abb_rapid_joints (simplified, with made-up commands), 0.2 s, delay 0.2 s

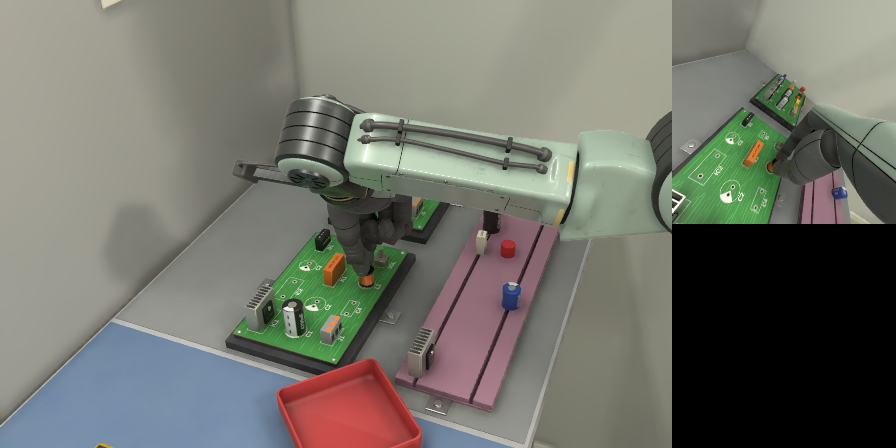R joints -16 14 84 -38 -105 96, 566 7 62, 0 -1 -100, 4 -100 1, 0, tips 20 45 149, 22 65 151, 8 53 89, -14 48 79. Torso joints 729. Base. Camera 217 639 603, 43 -71 -56, -87 -48 -7
MoveAbsJ [-15.9,14.3,84.0,-38.0,-104.8,95.7], v10, fine, tool0;
g_MoveTo 0.0;
Set_thumb [19.8,45.2,149.1];
Set_index [22.2,65.2,150.9];
Set_middle [7.8,52.6,89.4];
Set_ring [-13.6,48.4,79.5];
Set_torso [729.5];
Set_base [0.0,0.0,0.0];

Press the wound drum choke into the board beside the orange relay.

MoveAbsJ [-15.9,14.2,83.5,-37.9,-104.2,96.1], v30, fine, tool0;
Set_thumb [20.8,58.1,145.4];
Set_index [24.4,52.9,146.8];
Set_middle [7.8,52.6,86.4];
Set_ring [-13.6,48.4,76.5];
